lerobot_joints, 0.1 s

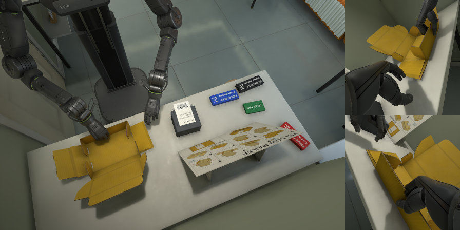R joints 19 27 -44 87 22 -48 17, 505 -123 790, 1 0 -100, 91 41 0, 0, tips 13 33 103, 18 45 105, 4 41 105, -10 34 99, -23 40 92. L joints 16 28 -41 88 32 -35 -1, 509 101 805, 15 -11 -98, -80 57 -19, 42, tips 12 -12 104, 20 -67 105, 6 -67 105, -8 -34 55, -18 -33 49. Torso joints 823. Base. Camera 899 61 1740, -36 14 -92, 37 93 0
{"right_j1.pos": 18.6, "right_j2.pos": 27.1, "right_j3.pos": -43.7, "right_j4.pos": 87.3, "right_j5.pos": 22.1, "right_j6.pos": -47.7, "right_j7.pos": 16.6, "right_grip.pos": 0, "right_thumb_x.pos": 13.1, "right_thumb_y.pos": 32.7, "right_thumb_z.pos": 103.4, "right_index_x.pos": 18.0, "right_index_y.pos": 44.7, "right_index_z.pos": 105.3, "right_middle_x.pos": 3.8, "right_middle_y.pos": 40.8, "right_middle_z.pos": 104.6, "right_ring_x.pos": -10.0, "right_ring_y.pos": 34.1, "right_ring_z.pos": 99.0, "right_little_x.pos": -22.8, "right_little_y.pos": 40.1, "right_little_z.pos": 91.9, "left_j1.pos": 15.9, "left_j2.pos": 28.0, "left_j3.pos": -41.3, "left_j4.pos": 88.4, "left_j5.pos": 32.4, "left_j6.pos": -35.5, "left_j7.pos": -0.7, "left_grip.pos": 52, "left_thumb_x.pos": 12.3, "left_thumb_y.pos": -12.3, "left_thumb_z.pos": 104.3, "left_index_x.pos": 20.0, "left_index_y.pos": -67.0, "left_index_z.pos": 105.3, "left_middle_x.pos": 5.5, "left_middle_y.pos": -67.1, "left_middle_z.pos": 105.2, "left_ring_x.pos": -8.4, "left_ring_y.pos": -33.9, "left_ring_z.pos": 55.4, "left_little_x.pos": -18.0, "left_little_y.pos": -33.3, "left_little_z.pos": 49.5, "t1.pos": 823.0, "forward.pos": 0.0, "left.pos": 0.0, "turn_left.pos": 0.0}

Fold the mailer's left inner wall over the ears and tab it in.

{"right_j1.pos": 18.7, "right_j2.pos": 26.9, "right_j3.pos": -43.9, "right_j4.pos": 86.8, "right_j5.pos": 22.3, "right_j6.pos": -47.5, "right_j7.pos": 16.4, "right_grip.pos": 0, "right_thumb_x.pos": 8.2, "right_thumb_y.pos": 60.5, "right_thumb_z.pos": 88.0, "right_index_x.pos": 14.8, "right_index_y.pos": 20.4, "right_index_z.pos": 91.3, "right_middle_x.pos": 3.9, "right_middle_y.pos": 39.5, "right_middle_z.pos": 104.0, "right_ring_x.pos": -8.8, "right_ring_y.pos": 31.5, "right_ring_z.pos": 97.1, "right_little_x.pos": -23.5, "right_little_y.pos": 40.8, "right_little_z.pos": 91.9, "left_j1.pos": 9.5, "left_j2.pos": 20.8, "left_j3.pos": -34.7, "left_j4.pos": 90.1, "left_j5.pos": 14.6, "left_j6.pos": -41.6, "left_j7.pos": 11.2, "left_grip.pos": 62, "left_thumb_x.pos": 12.3, "left_thumb_y.pos": -7.3, "left_thumb_z.pos": 104.3, "left_index_x.pos": 20.0, "left_index_y.pos": -71.0, "left_index_z.pos": 105.3, "left_middle_x.pos": 5.5, "left_middle_y.pos": -71.1, "left_middle_z.pos": 105.2, "left_ring_x.pos": -8.4, "left_ring_y.pos": -33.9, "left_ring_z.pos": 55.7, "left_little_x.pos": -17.9, "left_little_y.pos": -33.3, "left_little_z.pos": 49.6, "t1.pos": 822.9, "forward.pos": 0.1, "left.pos": 0.0, "turn_left.pos": 0.0}
